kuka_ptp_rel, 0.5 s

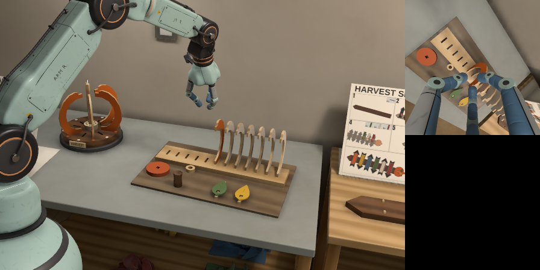R joints 28 37 74 12 50 38, 592 -287 231, 27 -2 -96, 30 -95 10, 22, tips 0 -19 147, 16 9 147, -17 10 147. Torso joints 307. Base. Camera -773 -615 831, 87 21 -45, 25 -97 3

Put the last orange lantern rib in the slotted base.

PTP_REL {A1 3.68, A2 4.09, A3 -3.31, A4 2.73, A5 -1.01, A6 15.02}
